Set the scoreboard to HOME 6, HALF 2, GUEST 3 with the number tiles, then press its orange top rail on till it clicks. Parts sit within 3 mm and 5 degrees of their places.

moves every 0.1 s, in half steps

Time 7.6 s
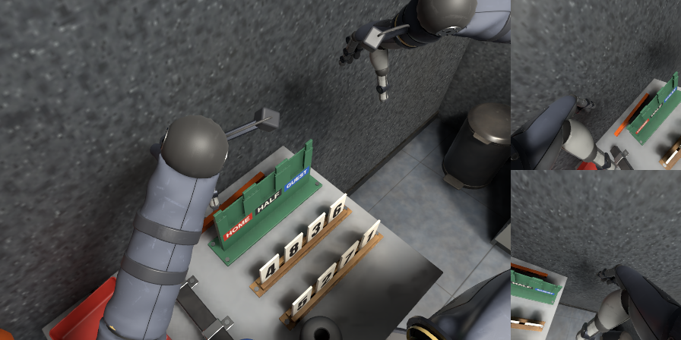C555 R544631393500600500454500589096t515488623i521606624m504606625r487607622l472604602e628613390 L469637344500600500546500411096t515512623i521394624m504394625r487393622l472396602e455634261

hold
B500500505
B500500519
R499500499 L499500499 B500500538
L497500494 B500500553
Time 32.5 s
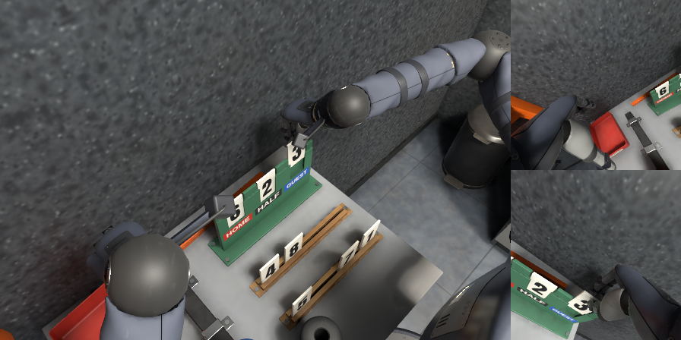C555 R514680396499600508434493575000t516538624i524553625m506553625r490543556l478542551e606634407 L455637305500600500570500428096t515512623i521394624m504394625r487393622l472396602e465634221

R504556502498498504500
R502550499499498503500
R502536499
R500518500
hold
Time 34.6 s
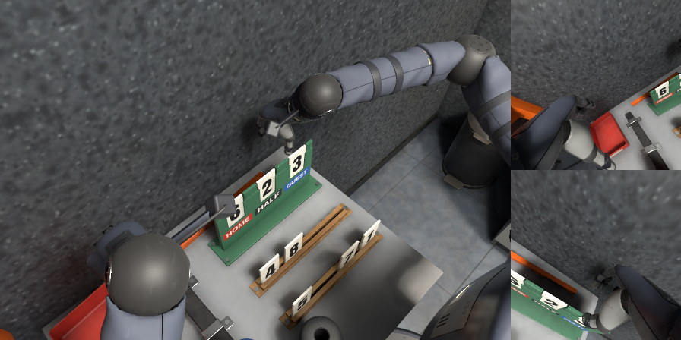C555 R504677394503600497434505575050t515514625i524579626m506579625r490541564l478540558e595633404 L455637305500600500570500428096t515512623i521394624m504394625r487393622l472396602e465634221

Rr500500502l501500501
Rt500497500i499504501m500496498r500499501
Rt500489501i497513501m499479488r500499501
Rt500480500i495521500m499467468
Rt500478498i494521497m500472458
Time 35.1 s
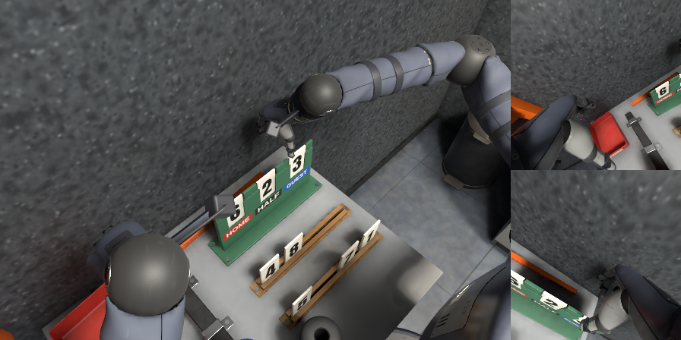C555 R504677394503600497434505575060t515499625i520597627m505551603r490540566l479540559e595633404 L455637305500600500570500428096t515512623i521394624m504394625r487393622l472396602e465634221

Rt500484498i494513497m501485466l500499501
Ri496505498m501496480
hold
Rm500500496
hold
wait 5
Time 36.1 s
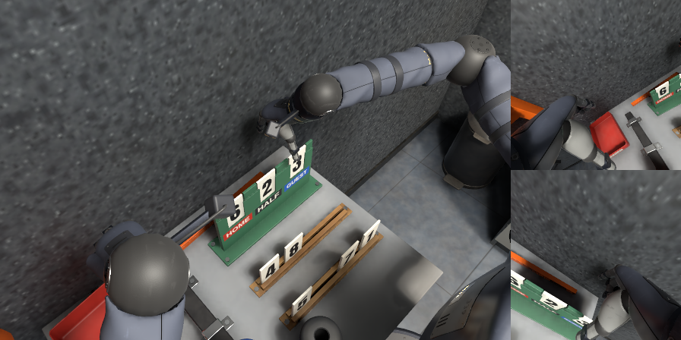C555 R503677394503600497434505575071t515488623i515605624m506543575r490540566l478539560e595633404 L455637305500600500570500428096t515512623i521394624m504394625r487393622l472396602e465634221

R479508492496498498500t500506502i500498501
R455516482494498494500t500517502i500490502
R431526473493498492500t500517501i500489501
R415532469490496492500i500487500
R407538464490496492500t500509500i500489500
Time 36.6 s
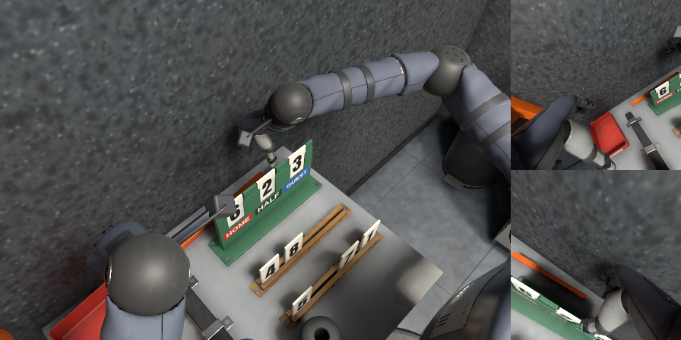C555 R490682389509599491432513573048t515505624i515593625m506543575r490540566l478539560e581636398 L455637305500600500570500428096t515512623i521394624m504394625r487393622l472396602e465634221

R410542465490496492500t500507500i500488500
R421558468490496492500t500507500i500497500
R434574474493498495500t500509499i500496500m500500498r500500499l501501499
R453590483496498498500t500499500i500499500m500500499r500500501l501500500
R472598491499498498500t500502500i500493500r500500499l500500499
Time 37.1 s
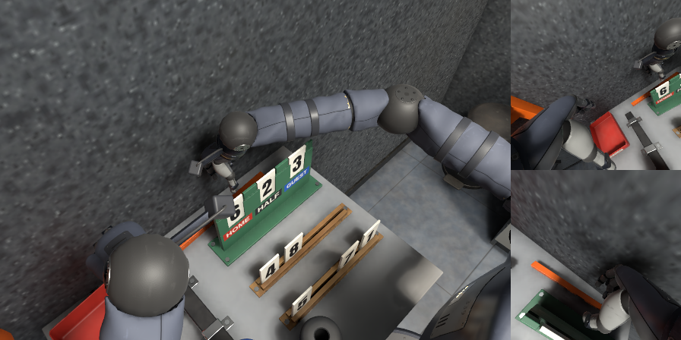C555 R471700381516597484432523569033t515515624i515583625m506543573r490540566l479539559e561646383 L455637304500600500570500428096t515512623i521394624m504394625r487393622l472396602e465634221

R486600496499500498500t500499500i500497500m500500501r500500501l500500501
R492594498t500504500i500497500r500500499l500501500
R495574499t500499500i500501500r500500501l500500501e496552489
R497550499t500499500e498544492
R500526500e501520497
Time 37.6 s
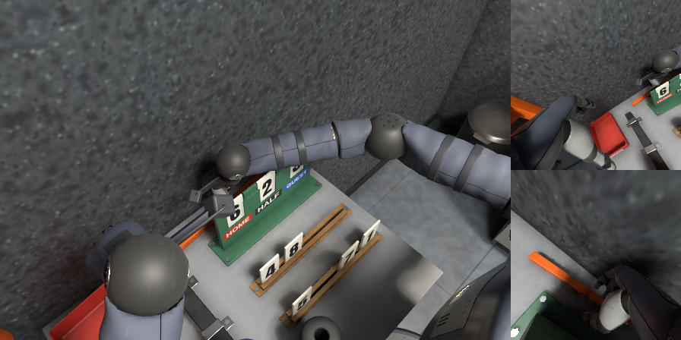C555 R468721380517597483432524569032t515514624i515580625m506543574r490540566l478539560e557659379 L455637305500600500570500428096t515512623i521394624m504394625r487393622l472396602e465634220

hold
R500498500
hold
R500502500
R500514500
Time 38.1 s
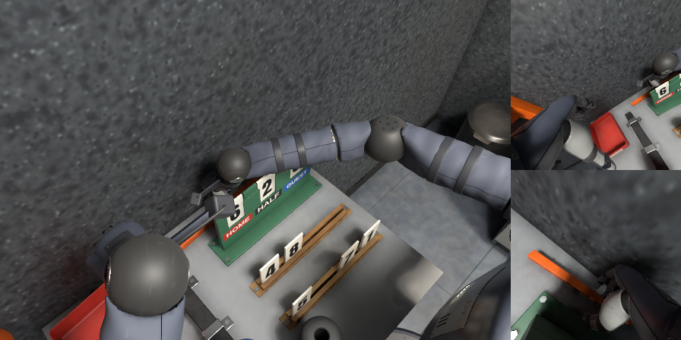C555 R468723380517597483432524569033t515514624i515580625m506543574r490540566l478539560e557660379 L455637305500600500570500428096t515512623i521394624m504394625r487393622l472396602e465634220

R500526500
R500530500
R500526500
R500514500
hold
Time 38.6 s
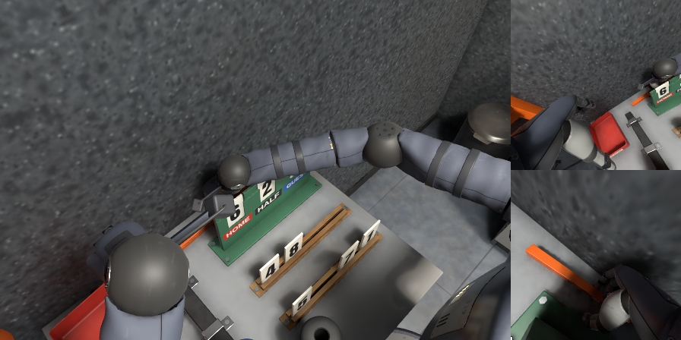C555 R468729380517597483432524569033t515514624i515580625m506543574r490540566l478539560e557663378 L455637305500600500570500428096t515512623i521394624m504394625r487393622l472396602e465634220

hold
R502502499t500504500i500496500
Rt500512500i500488500
Ri500488500
Rt500511500i500488500
R500500500t500510500i501487500
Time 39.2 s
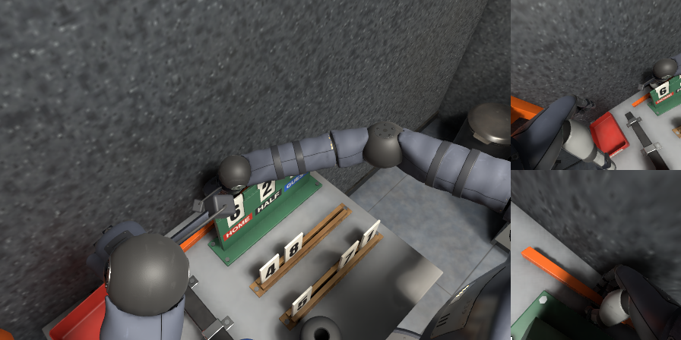C555 R468729380517597483432524569014t515527624i515567626m506543574r490540566l478539560e557663378 L455637305500600500570500428096t515512623i521394624m504394625r487393622l472396602e465634220

Rt500509500i501489500
R500502500t499508500i500493500
Rt500500499i500496498l501500499
Rt501505498i501492497m500500498r500500498l501500498
R501498502t501510496i502488495m500500497r500500497l501500497
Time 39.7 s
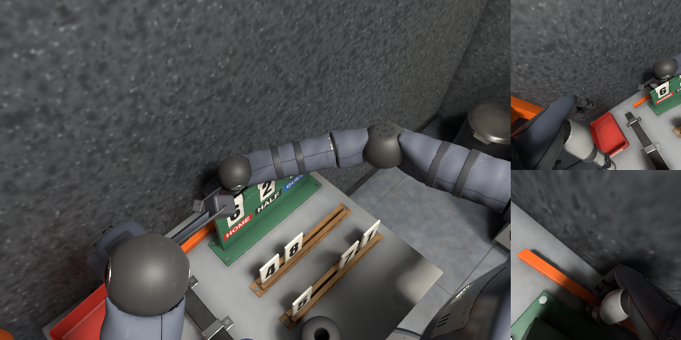C555 R468729380517597483432524569007t515530624i516560625m506544573r490540565l479539559e557663377 L455637305500600500570500428096t515512623i521394624m504394625r487393622l472396602e465634220

R503478501498500501500t501513496i502488496
R505454501497500499500t501513496m500500497r500500497l501500497
R514428504494500494500m500500497r500500497
R523414507489500490500i502488496m500500497l501500497
R536410514485502486500m500500497r500500497
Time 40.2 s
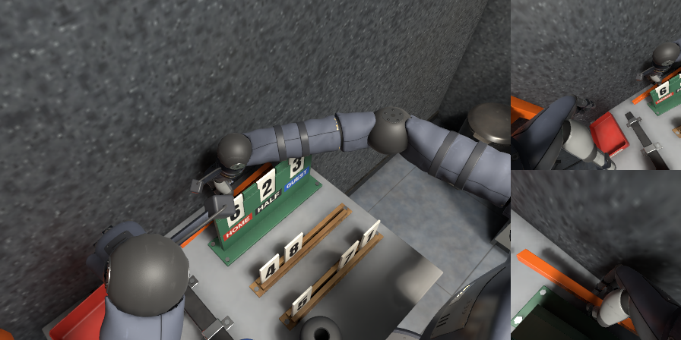C555 R472713381522595478433531568005t515531624i516560625m506544569r490540561l479539555e559656381 L455637304500600500570500428096t515512623i521394624m504394625r487393622l472396602e465634220

R544412516480504482500m500500497l500500498
R550412517479504480500
R552414518478502478500t501511497m500500497r500501497l500501498
R551420516478502478500
R546428515479504480500m500500497
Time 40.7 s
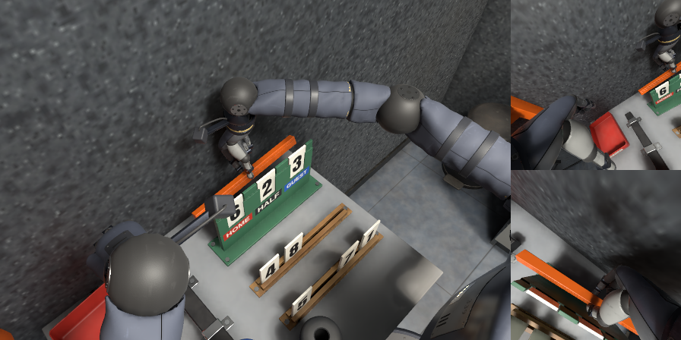C555 R486690385537583459443555561005t515531624i516560625m506544565r490540557l479540552e562645385 L455637305500600500570500428096t515512623i521394624m504394625r487393622l472396602e465634220

R535444512485502486500
R526462508489502490500m500501498r499501499l500501499
R514480504494500494500
hold
R500500500r500502499l500501500
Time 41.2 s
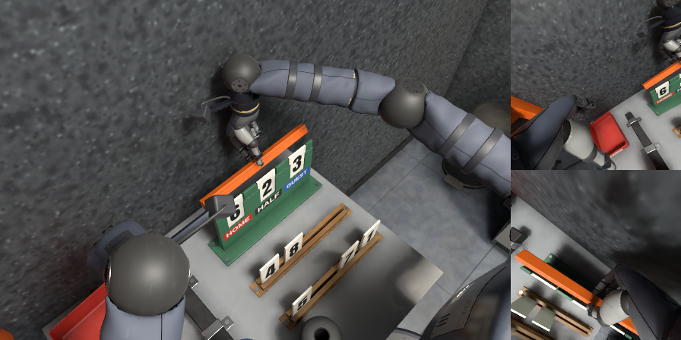C555 R491683386542578453447563558006t515531624i516560625m506545563r490541556l479541551e563641385 L455637305500600500570500428096t515512623i521394624m504394625r487393622l472396602e465634220

hold
hold
R504506500501504497500
R510512497501506495500
R512512493
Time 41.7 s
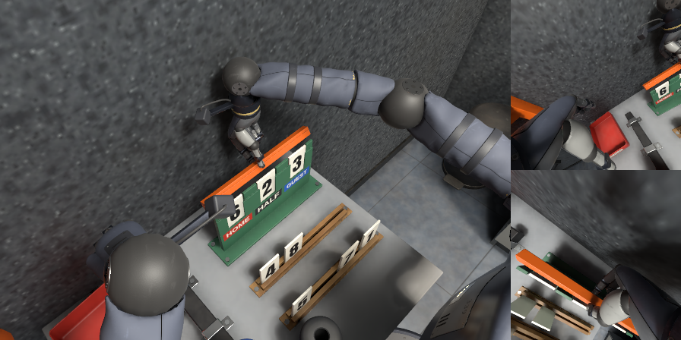C555 R492685385542577453451563559006t515531624i516560625m506545563r490543556l478542551e563642385 L455637305500600500570500428096t515512623i521394624m504394625r487393622l472396602e465634220

R512506488
R511502487
R511500487
R509498488502500503500
R507498489506500506500
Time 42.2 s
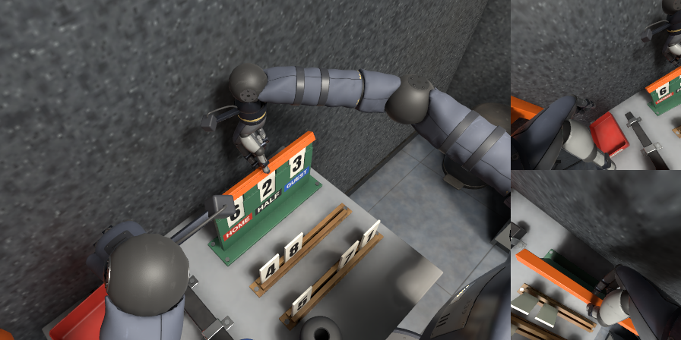C555 R494685382541579454450562560006t515531624i516560625m506545563r490543556l478542551e567643389 L455637305500600500570500428096t515512623i521394624m504394625r487393622l472396602e465634220

R507496489514500512500
R507494489524500521500
R508494490529500525500
R509498492529500525500
R508500493526500524500
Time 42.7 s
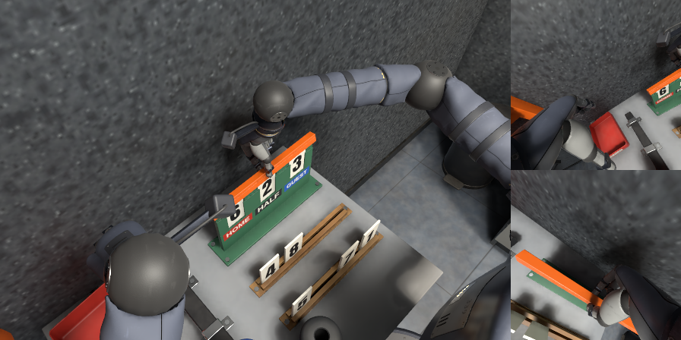C555 R496685381524593474440536572006t515531624i516560625m506545563r490543556l478542551e576641396 L455637305500600500570500428096t515512623i521394624m504394625r487393622l472396602e465634220

R508502493526500524500
R508506493524500521500
R506510494520500518500
R502508496512500512500
R500504500t503511497
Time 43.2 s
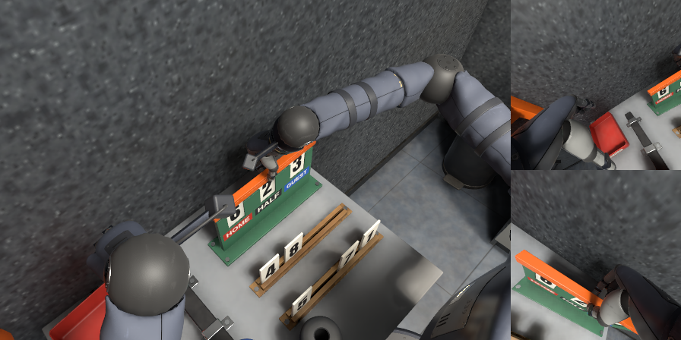C555 R496687380508599490436513576006t515532624i516560625m506545563r490543556l478542551e582640399 L455637305500600500570500428096t515512623i521394624m504394625r487393622l472396602e465634220

hold
hold
R502504499t502515495i502484494m500500501
R502508499t504527489i505472487r500500501l500500501
R500514500t505537482i508463479
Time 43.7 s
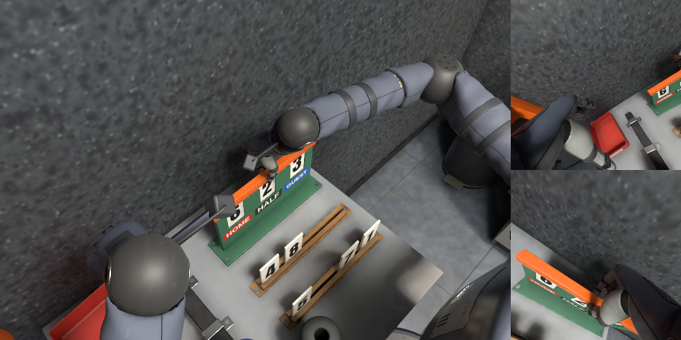C555 R496688380508599490436513576005t515532623i516559625m506545563r490543556l478542552e582641400 L455637305500600500570500428096t515512623i521394624m504394625r487393622l472396602e465634220

R500520500t505537481i508463478
R500528500t506538481r500500499l500500499
R500534500m500500499
R502538499t505537481i508463478
R502540499
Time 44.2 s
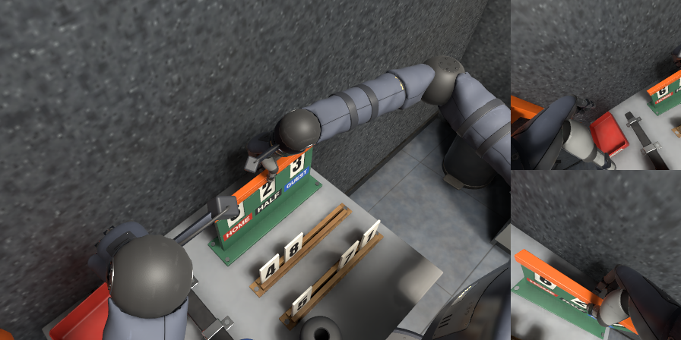C555 R496689380507599491436511576004t515532624i516557624m506545563r490543556l478542551e582642400 L455637304500600500570500428096t515512623i521394624m504394625r487393622l472396602e465634220

R502542499
hold
hold
R502522499
R501506497
R501500497
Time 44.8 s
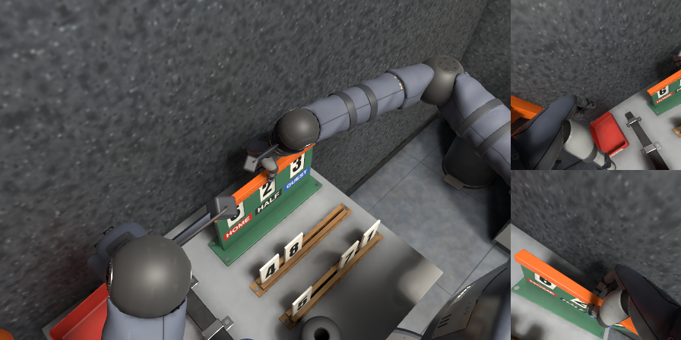C555 R496688380508599490436512576005t515531624i516557624m506545562r490543556l478542551e582641400 L455637304500600500570500429096t515512623i521394624m504394625r487393622l472396602e465634220

R502494496
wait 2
R502498499t504530488i506472486
R502500499t501511497i502490496
R501498497t500499500i500501500
R502494496t500498500i500502500
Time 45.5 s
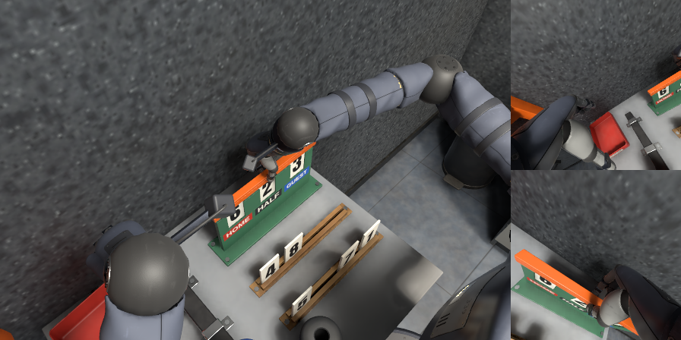C555 R496688380508599490436513576007t515530624i516559625m506545562r490543556l478542551e582641400 L455637305500600500570500428096t515512623i521394624m504394625r487393622l472396602e465634220

R502482496t500497500i500503500
R504466495t500496500i500503500
R512444488t500489500i499512500m500499505r500500503l501498504
R518428480502500499500t500486500i499520499m500499504r500499504l500499503
R526422473i499515500m500498508r500498507l501498506
